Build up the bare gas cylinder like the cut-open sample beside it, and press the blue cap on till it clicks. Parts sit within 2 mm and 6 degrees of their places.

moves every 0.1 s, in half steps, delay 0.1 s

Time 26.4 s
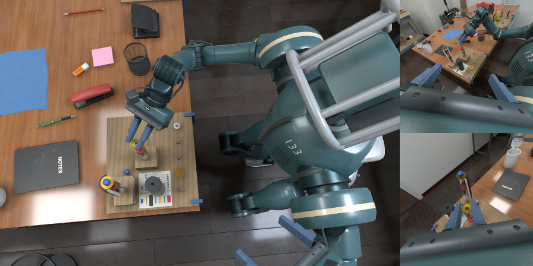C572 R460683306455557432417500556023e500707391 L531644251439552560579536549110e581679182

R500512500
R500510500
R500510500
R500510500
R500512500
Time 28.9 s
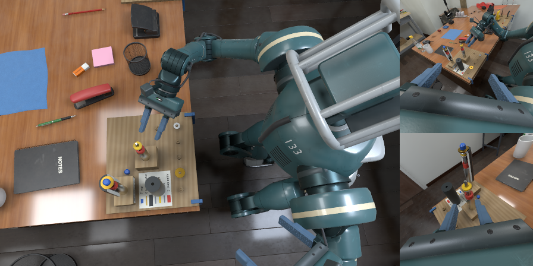C572 R469696318466560427409500542040e509715404 L531644251439552560579536549110e581679182

R544576550506462498500
R542580548506464498500
R542584546506464498500
R536576540504468500500
R530568532504474500500
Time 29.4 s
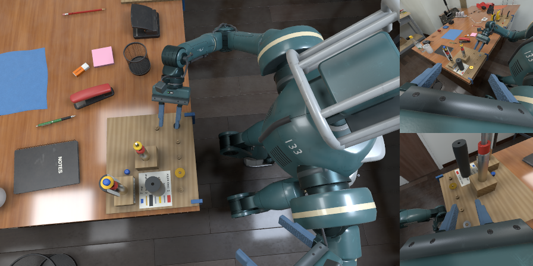C572 R481717331492563423400500510040e528721419 L531644251439552560579536549110e581680183

R520554522504484498500
R512538512502490498500
R506520506502494500500
R502508502
hold
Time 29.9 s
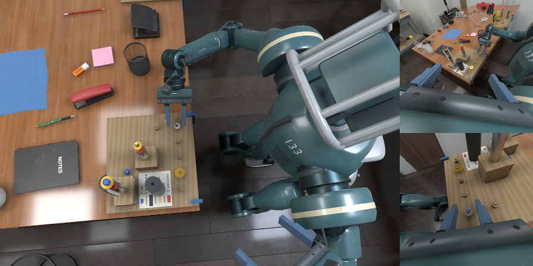C572 R485728335502564423400500498040e535723423 L531644251439552560579536549110e581680183

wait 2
R500504500
R500508500
R500512500
R500510500
R500510500
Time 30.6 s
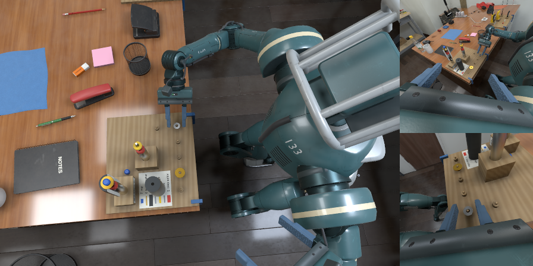C572 R485729335502565424400500498040e536723423 L531644251439552560579536549110e581680183

R500510500
R500510500
R500510500
Re504508496
hold
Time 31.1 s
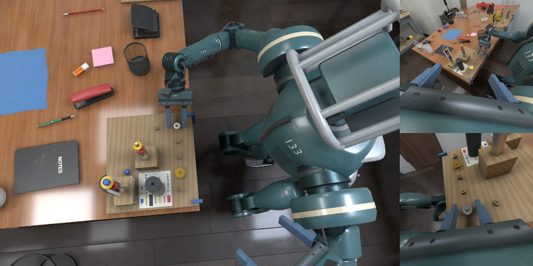C572 R485732335501565424400500498040e537724423 L531644251439552560579536549110e581680183

hold
R500500500500500500480
hold
hold
hold
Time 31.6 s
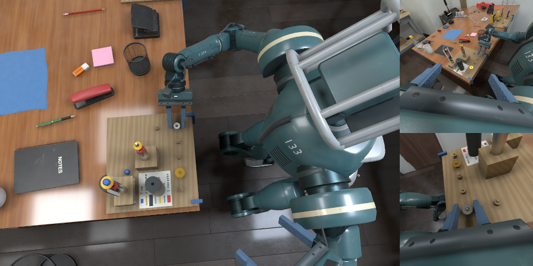C572 R485732335502564424400500498029e537725423 L531644251439552560579536549110e581679183

hold
hold
R500500500500500500495
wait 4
R500484500500502500500
R500464498500504500500
R498444494500510500500
R496430486500516500500
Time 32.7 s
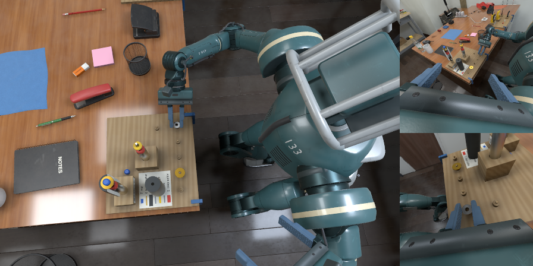C572 R485729335500564424400500500023e536724423 L531644251439552560579536549110e581679183

R492416476500524500500
R486408470498530500500
R478408464498532500500e432478461
R470410458500534500500e423474447
R460414450500536500500
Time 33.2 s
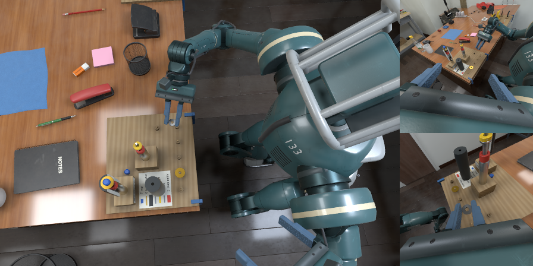C572 R482706329483564425403500522023e523718418 L531644251439552560579536549110e581679182

R455422448498534500500
R449432445498532500500
R445444443500528500500
R445458447500522500500
R448472453498514500500
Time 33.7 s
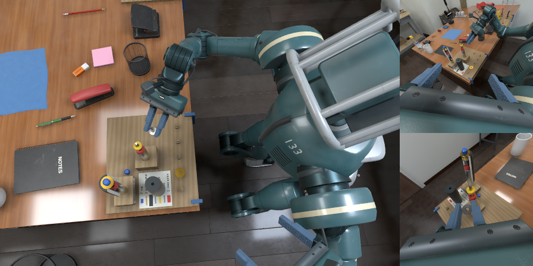C572 R471688316463564433412500548023e502706400 L531644251439552560579536549110e581680183

R462486468
R474496478
R486500488
R494500496
R498500500
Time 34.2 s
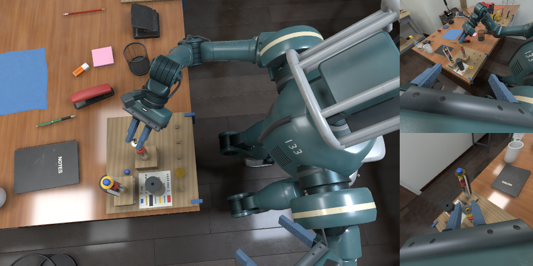C572 R460683306458564436417501556023e497701391 L531644251439552560579536549110e581679183

hold
hold
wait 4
R500506502
R502510502
R502512500
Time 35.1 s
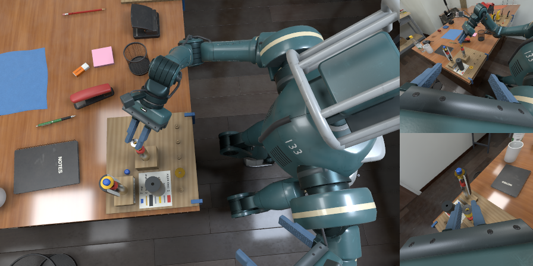C572 R459683306458564436417501555023e497702391 L531644251439552560579536549110e581680183

R500510500
R500512500
R500512500
R500512500
R500512500
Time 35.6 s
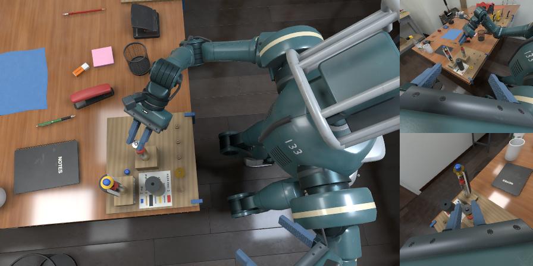C572 R460686306458564436417501555023e498704392 L531644251439552560579536549110e581680183

R500512500
R500510500
R500506500
hold
R500502500
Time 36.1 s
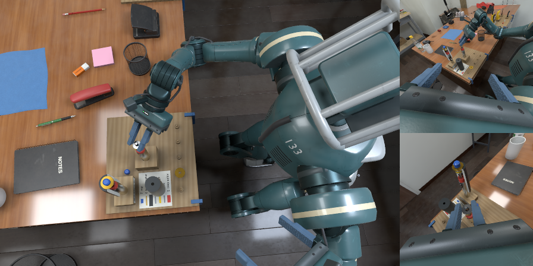C572 R460689306458564436417501555023e499705393 L531644251439552560579536549110e581680183

hold
R500502500502502500500
R500502500502502500518
R500502498500500500500
hold
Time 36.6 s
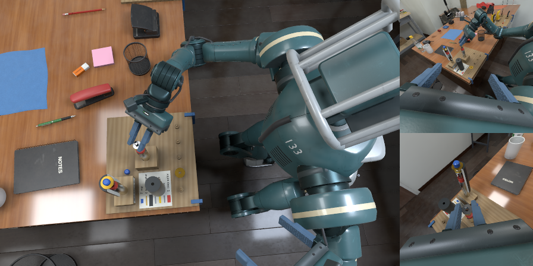C572 R460689306457564437417500556028e499705393 L531644251439552560579536549110e581680183

hold
hold
hold
R502496502500500500524
R508486508
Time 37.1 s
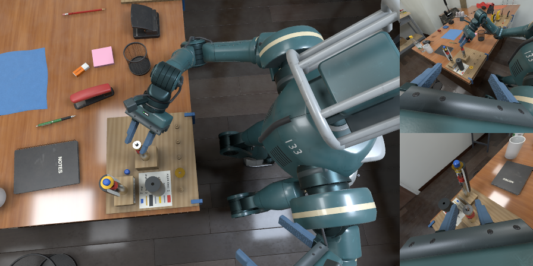C572 R460689306457564436417500556041e499705393 L531644251439552560579536549110e581680183

R514474506
R522470490498498502500
R526474468496496504500e490494472
R528492450496494504500e492506462
R529514438496492504500
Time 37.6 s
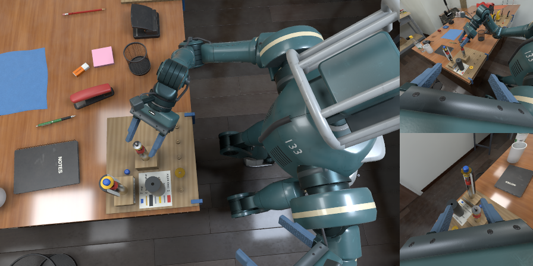C572 R465683302457562434416500554065e498703391 L531644251439552560579536549110e581680183

R527542432494492504500
R523560436492492504500
R516566450
R510560466498498502500
R506546480
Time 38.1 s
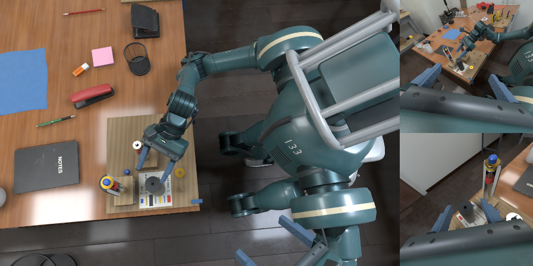C572 R471696287460558429413500549065e500711383 L531644251439552560579536549110e581679182

R502530490
R502518498
R500506500
hold
R500500500
hold
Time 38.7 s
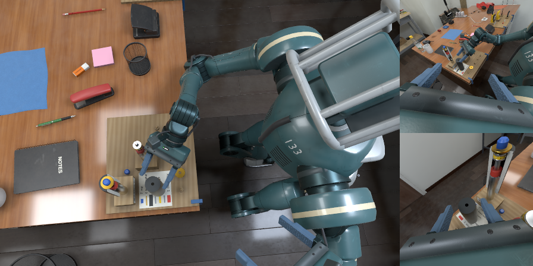C572 R472702285460557429413500549065e503716383 L531644251439552560579536549110e581679182

R500500500
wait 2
R498512496
R496522492
R492528486
R490526482
R490526484
R492526486
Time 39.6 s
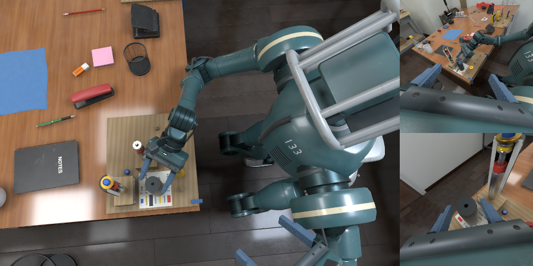C572 R470707282460557429413500549065e504718382 L531644251439552560579536549110e581679182

R496522492
R498518496
R500510500
hold
hold
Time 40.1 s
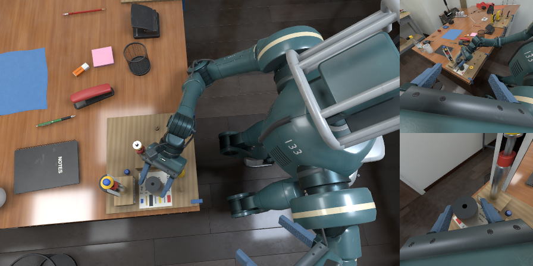C572 R469712280460557429413500549065e506720381 L531644251439552560579536549110e581679182

R500500500500498500476
hold
R500500500500500500500
hold
hold
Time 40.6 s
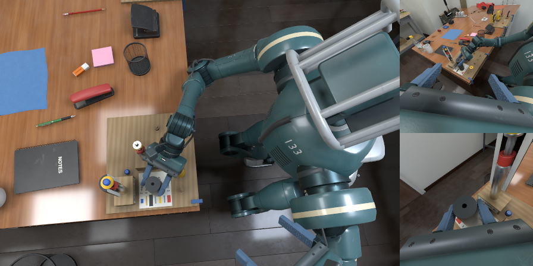C572 R469712280460557429413500549048e506720382 L531644251439552560579536549110e581679182

hold
R500500500500500500491
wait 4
R500482500
R500462500
R500436502
R500420506
R496404512498502500500
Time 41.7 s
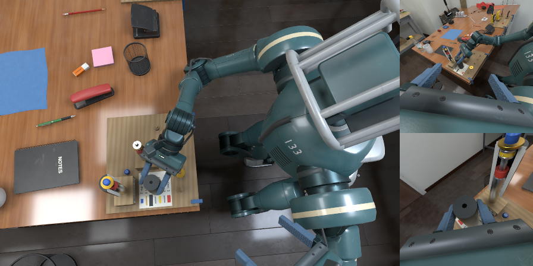C572 R469703280460558429413500549048e503716380 L531644251439552560579536549110e581679182

R492398520e470448484
R488398528500504500500
R486400534500508500500
R484404542500510500500
R480408548500508502500
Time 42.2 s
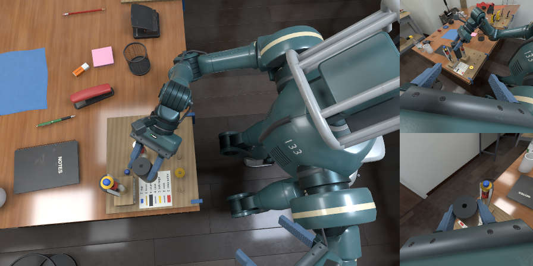C572 R466676287457558431415500552048e495701377 L531644251439552560579536549110e581680183

R477418554500506502500
R475430556
R478452550
R482474542
R488498528e504510516
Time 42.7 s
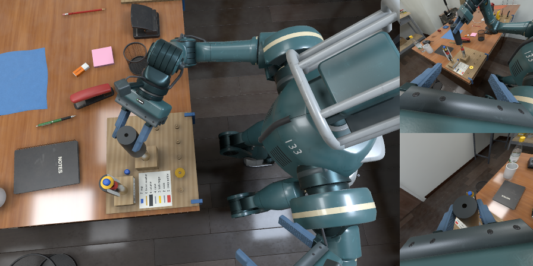C572 R460659301455558432417499555048e491688382 L531644251439552560579536549110e581680183

R494512516
R498512506
R500506502
hold
hold
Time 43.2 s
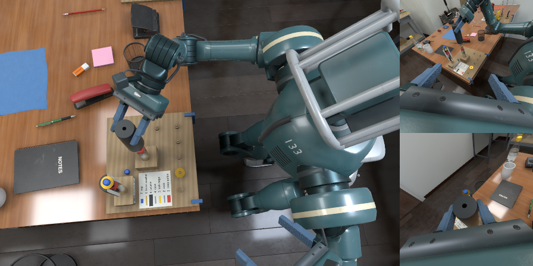C572 R459661304454558432417499555048e492690384 L531644251439552560579536549110e581680183

R500498500
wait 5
R502498500
hold
hold
hold
R502504500
R502510500
R500516500
R500520500
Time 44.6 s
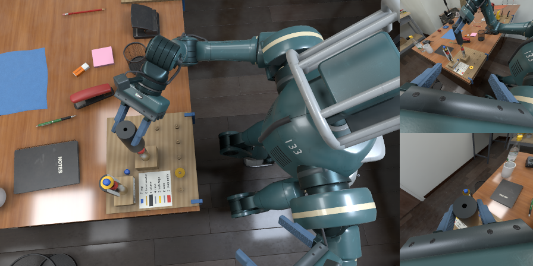C572 R459662304454558432417499555048e492691385 L531644251439552560579536549110e581680183

R500526500
R500530500
R500542500
R500552500
R502564502
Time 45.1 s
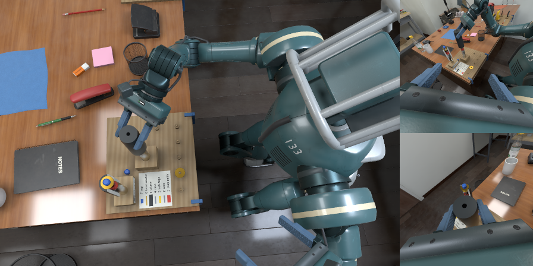C572 R459671304454558432417499555048e494697387 L531644251439552560579536549110e581680183

R500572502
R500568500e526550512
R500560500
R502544498
R502530500
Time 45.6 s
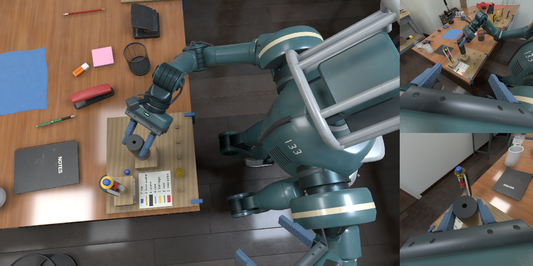C572 R459689304454558432417499555048e501709391 L531644251439552560579536549110e581679183

R502514500
hold
hold
hold
R500502500
R500506500
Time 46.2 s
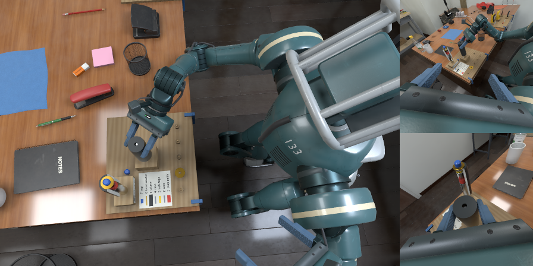C572 R459692304454558432417499555048e503712392 L531644251439552560579536549110e581679182

R500510500
R500508500
R500508500
R500508500
R500508500
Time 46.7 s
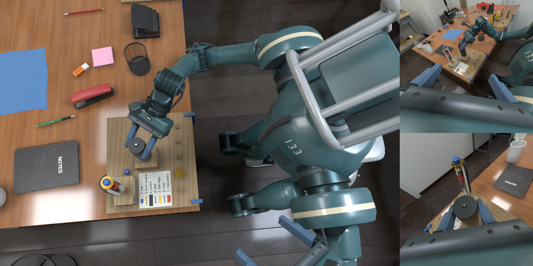C572 R459694304454558432417499555048e504713393 L531644251439552560579536549110e581679183

R502508500
R502508502
R500508500
R500508500
R500500500
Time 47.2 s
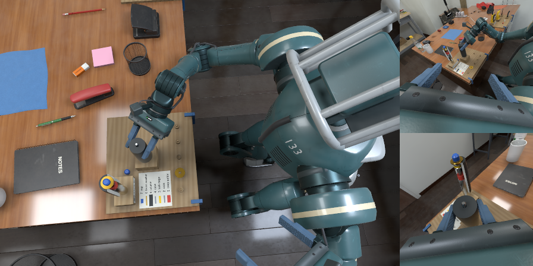C572 R459696304454557432417499555048e505715394 L531644251439552560579536549110e581679183

hold
hold
hold
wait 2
R500500498500500500517
hold
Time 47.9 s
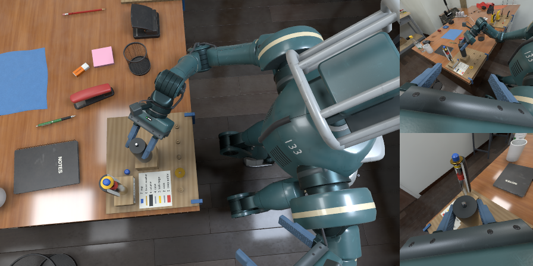C572 R459696304454557432417499555048e505714394 L531644251439552560579536549110e581679183

hold
hold
R502498504
R510486514
R520470526
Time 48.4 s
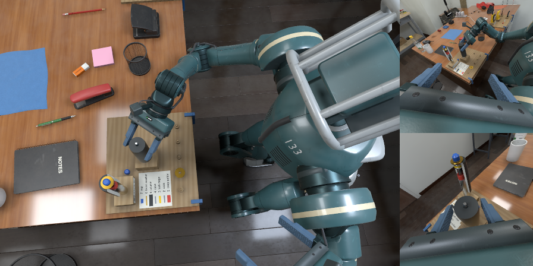C572 R460695304454558432417499555065e505714394 L531644251439552560579536549110e581679182

R532458534
R540456534500500500486
R544466524
R546482510500498500500
R546506492500492498500
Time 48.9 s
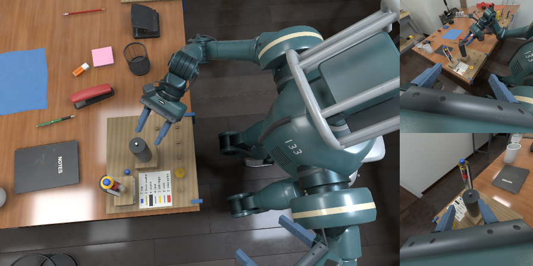C572 R468686312454557432417499556053e504710399 L531644251439552560579536549110e581679183

R546532480500488498500
R542556468500484500500
R538572460500480500500
R536584456500478500500
R532590458500478500500
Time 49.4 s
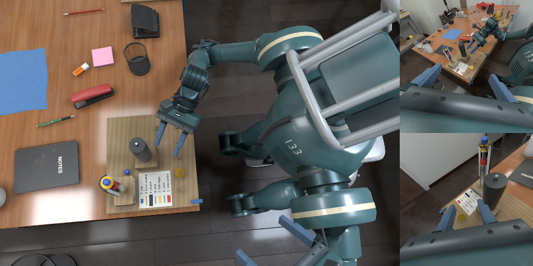C572 R481698305465557426410500543051e509717399 L531644251439552560579536549110e581679182

R526592462500482500500
R520590466500488498500
R516580472
R512566480
R508550488
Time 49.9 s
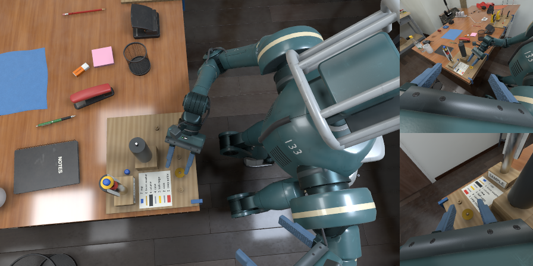C572 R487721295474557422405501533051e520728399 L531644251439552560579536549110e581679182

R504534494
R502518498
R500506500
hold
hold
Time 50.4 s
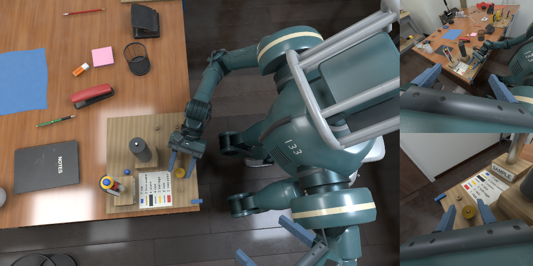C572 R488728294474557422405501533051e524732400 L531644251439552560579536549110e581679182

hold
hold
hold
R498500500
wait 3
R500504500
R500508500
R500510500
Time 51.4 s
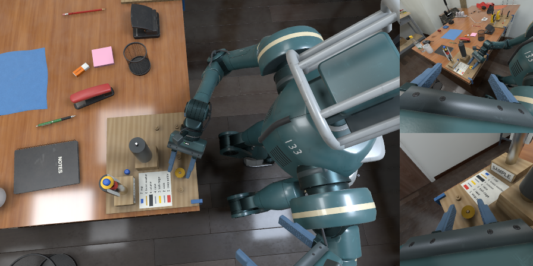C572 R488728294474557423406501533051e524732400 L531644251439552560579536549110e581679183

R500508500
R500508500
R500508500
R500510502
R500510502
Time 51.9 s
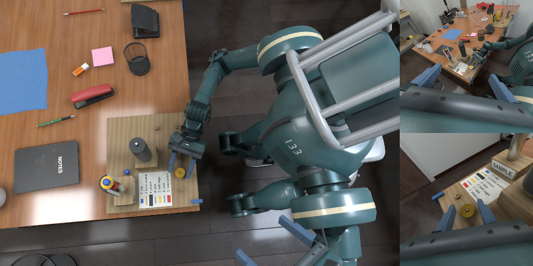C572 R488731294474557422406501533051e525732400 L531644251439552560579536549110e581679183

hold
hold
R500500500500500502479
hold
hold
hold
